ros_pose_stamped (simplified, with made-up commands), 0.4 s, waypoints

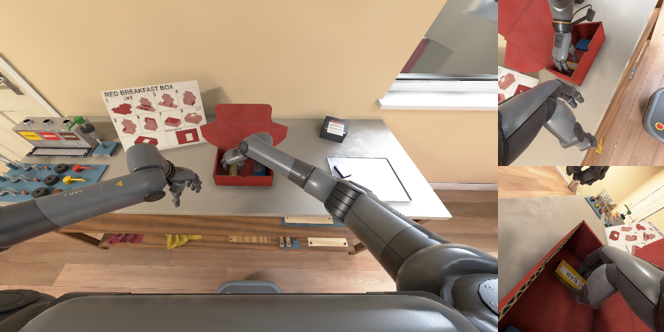R 620 70 22, 20 5 -98, 2 100 5, 29, tips 18 26 123, 26 71 125, 6 73 124, -14 66 120. L 419 215 129, -26 16 -95, -83 47 31, 69, tips 17 -4 124, 27 -90 125, 6 -90 125, -16 -90 121. Base. Head 0 52. Camera 125 0 668, 62 0 -79, 0 -100 0
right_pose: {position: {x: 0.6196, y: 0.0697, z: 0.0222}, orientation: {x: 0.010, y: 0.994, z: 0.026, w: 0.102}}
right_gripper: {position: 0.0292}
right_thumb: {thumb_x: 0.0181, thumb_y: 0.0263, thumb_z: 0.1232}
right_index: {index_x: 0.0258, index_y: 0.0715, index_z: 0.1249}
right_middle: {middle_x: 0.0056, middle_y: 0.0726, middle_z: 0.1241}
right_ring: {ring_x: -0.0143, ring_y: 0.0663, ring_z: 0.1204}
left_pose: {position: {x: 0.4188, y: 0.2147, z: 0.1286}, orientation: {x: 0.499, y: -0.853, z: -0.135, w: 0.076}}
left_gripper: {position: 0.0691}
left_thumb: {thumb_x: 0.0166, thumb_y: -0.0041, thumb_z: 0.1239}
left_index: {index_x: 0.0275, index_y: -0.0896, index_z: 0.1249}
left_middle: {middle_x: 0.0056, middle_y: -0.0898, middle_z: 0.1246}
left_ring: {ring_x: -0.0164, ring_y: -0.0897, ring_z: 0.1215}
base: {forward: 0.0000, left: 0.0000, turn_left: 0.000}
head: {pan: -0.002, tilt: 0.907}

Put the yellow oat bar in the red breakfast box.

right_pose: {position: {x: 0.6197, y: 0.0698, z: 0.0224}, orientation: {x: 0.010, y: 0.994, z: 0.025, w: 0.103}}
right_gripper: {position: 0.0301}
right_thumb: {thumb_x: 0.0185, thumb_y: 0.0255, thumb_z: 0.1234}
right_index: {index_x: 0.0258, index_y: 0.0730, index_z: 0.1249}
right_middle: {middle_x: 0.0056, middle_y: 0.0742, middle_z: 0.1242}
right_ring: {ring_x: -0.0146, ring_y: 0.0667, ring_z: 0.1208}
left_pose: {position: {x: 0.4188, y: 0.2148, z: 0.1286}, orientation: {x: 0.499, y: -0.853, z: -0.135, w: 0.076}}
left_gripper: {position: 0.0693}
left_thumb: {thumb_x: 0.0167, thumb_y: -0.0038, thumb_z: 0.1239}
left_index: {index_x: 0.0271, index_y: -0.0894, index_z: 0.1249}
left_middle: {middle_x: 0.0056, middle_y: -0.0900, middle_z: 0.1246}
left_ring: {ring_x: -0.0161, ring_y: -0.0900, ring_z: 0.1215}
